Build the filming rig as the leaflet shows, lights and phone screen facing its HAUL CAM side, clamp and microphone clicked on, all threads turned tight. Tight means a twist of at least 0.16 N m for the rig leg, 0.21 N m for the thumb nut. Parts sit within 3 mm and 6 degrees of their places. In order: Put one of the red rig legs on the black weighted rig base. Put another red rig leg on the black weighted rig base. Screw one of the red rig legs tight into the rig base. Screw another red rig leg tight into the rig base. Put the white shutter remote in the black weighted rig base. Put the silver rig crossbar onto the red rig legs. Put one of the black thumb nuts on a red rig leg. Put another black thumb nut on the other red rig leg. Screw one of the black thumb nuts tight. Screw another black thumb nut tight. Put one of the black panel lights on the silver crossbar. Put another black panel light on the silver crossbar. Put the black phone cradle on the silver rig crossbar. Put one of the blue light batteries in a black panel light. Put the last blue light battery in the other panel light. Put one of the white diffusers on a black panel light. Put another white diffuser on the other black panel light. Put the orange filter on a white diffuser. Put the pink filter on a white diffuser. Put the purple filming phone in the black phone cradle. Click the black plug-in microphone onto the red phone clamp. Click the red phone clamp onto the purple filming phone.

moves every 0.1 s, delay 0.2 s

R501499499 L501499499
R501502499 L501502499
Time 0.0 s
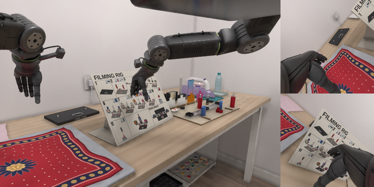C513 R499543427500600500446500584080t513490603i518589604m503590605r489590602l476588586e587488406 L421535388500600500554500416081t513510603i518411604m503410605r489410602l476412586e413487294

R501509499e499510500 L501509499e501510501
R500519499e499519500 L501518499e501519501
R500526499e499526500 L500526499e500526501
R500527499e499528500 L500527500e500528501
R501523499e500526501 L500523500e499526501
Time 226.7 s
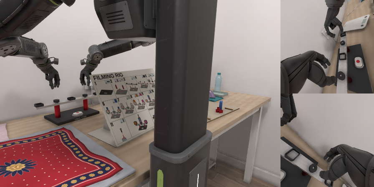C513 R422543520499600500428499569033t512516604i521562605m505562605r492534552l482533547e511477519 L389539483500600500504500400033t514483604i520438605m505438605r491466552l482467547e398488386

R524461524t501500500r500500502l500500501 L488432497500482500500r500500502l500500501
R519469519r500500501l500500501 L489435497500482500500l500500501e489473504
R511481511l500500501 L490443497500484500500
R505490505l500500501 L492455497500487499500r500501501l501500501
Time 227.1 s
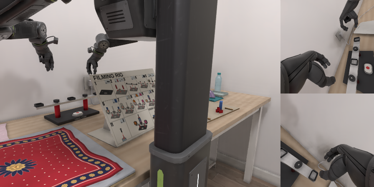C513 R430530528500600500428500569033t512516604i520562605m505562605r492534555l482534548e521470523 L385517483500600501524501403033t513483604i520438605m505438605r491465554l482467549e394480385

L495472498
hold
Rl501500501
hold
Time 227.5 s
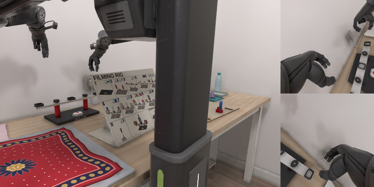C513 R431528530500600500428500569033t513516604i520562605m505562605r492534555l481534549e522469524 L383505482500600501535501406033t513483604i520438605m505438605r491466555l482467550e392475386

L502499499
Rl500499501
hold
hold
R501500499
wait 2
B499498500
B496494499
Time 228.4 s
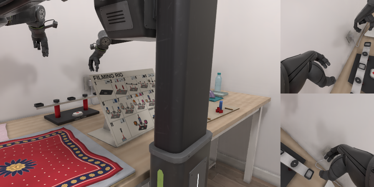C513 R431528530500600500428500569033t513516604i520562605m505562605r492533555l482533550e522469524 L383505482500600501535500406033t513483604i520438605m505438605r491466555l482467550e392475386

B492487499
B487479498
B482471497
L505498501499500501500 B477464496
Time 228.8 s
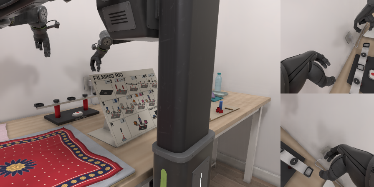C513 R436528531501600500428500570033t513516604i520562605m505562605r492533555l482533550e528469526 L388505484501600501535500406033t513483604i520438605m505438605r491466555l482467550e397475388

B474458495
L502499500 B471453495
R501500500 B468449494
B465445494
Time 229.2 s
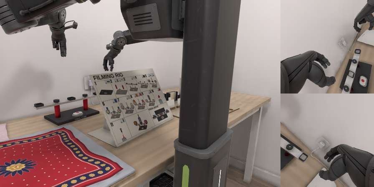C513 R458528538500600500429500571033t513516604i520562605m505562605r492533555l482533550e549469531 L409505491500600500533500406033t513483604i520438605m505438605r491466555l482467550e416475395

B463442493
B462439493
B461437493
B460437493
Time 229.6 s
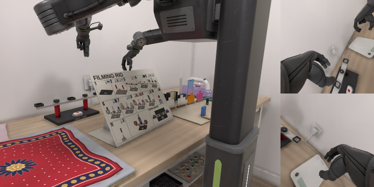C513 R492528548500600500431500572033t513516604i520562605m505562605r492533555l482533550e579469537 L442505502500600500531500405033t513483604i520438605m505438605r491466555l482467550e443475404

B461438493
B462440493
B463442494
B465445494
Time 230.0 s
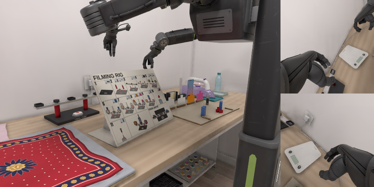C513 R520528555500600500432500573033t513516604i520562605m505562605r492533555l482533550e611469544 L470505511500600500530500405033t513483604i520438605m505438605r491466555l482467550e473475414

B468449495
B472454495
B475460495
B479466496
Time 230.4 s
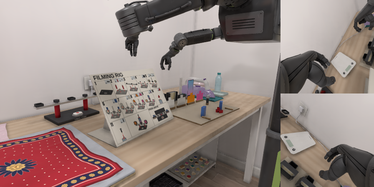C513 R548528562500600500433500574033t513516604i520562605m505562605r492533555l482533550e638469549 L497505518500600500528500404033t513483604i520438605m505438605r491466555l482467550e498475421

B483473497
B487480498
B492487499
hold
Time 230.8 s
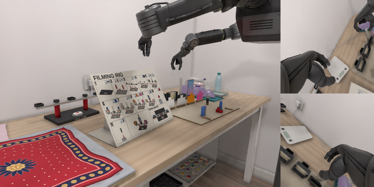C513 R564528566500600500434500575033t513516604i520562605m505562605r492533555l482533550e652469552 L512505522500600500527500404033t513483604i520438605m505438605r491466555l482467550e511475425

hold
hold
hold
hold
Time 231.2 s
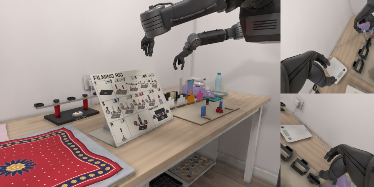C513 R563528566500600500434500575033t513516604i520562605m505562605r492533555l482533550e654469552 L512505522500600500527500404033t513483604i520438605m505438605r491466555l482467550e513475426

hold
hold
hold
hold
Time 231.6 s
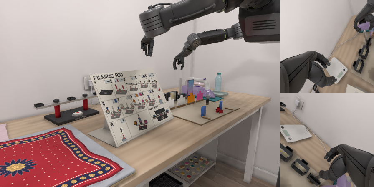C513 R564528566500600500434500575033t513516604i520562605m505562605r492533555l482533550e654469552 L512505522500600500527500404033t513483604i520438605m505438605r491466555l482467550e513475426

L504512504500497500500t499501500
L510525510500494500500
L516541517500490500500
L520550522500488500500
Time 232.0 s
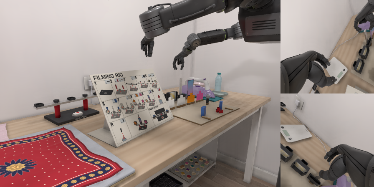C513 R564528566500600500434500575033t513516604i520562605m505562605r492533555l482533550e654469552 L513508523500600500530500405034t513484604i520438605m505438605r491466555l482467550e514477427

L522557525500486501500
L522559526501486501500
L523560526501485501500
L523560526501486501500
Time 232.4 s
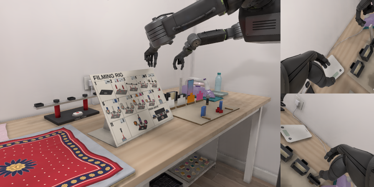C513 R564528566500600500434500575033t513516604i520562605m505562605r492533555l482533550e654469552 L519526531500600499543499410034t512484604i520438605m505438605r491466555l482467550e521485435

L523560525501486501500e537522534
L522558525501486501500
L519550521501488501500
L515540516501490501500
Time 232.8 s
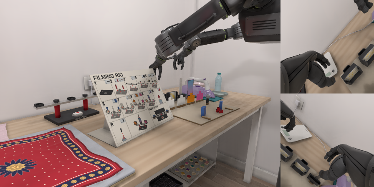C513 R564528566500600500434500575033t513516604i520562605m505562605r492533555l482533550e654469552 L527546540500600499557499418034t512484604i520438605m505438605r491466555l482467550e532493446

L510524509
hold
L502503500
L500500498500499500500
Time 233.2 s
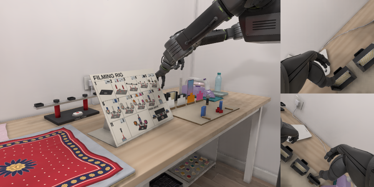C513 R564528566500600500434500575033t513516604i520562605m505562605r492533555l482533550e654469552 L531556545500600500564500423034t512484604i520438605m505438605r491466555l482467550e541496452

hold
hold
L500499499
hold
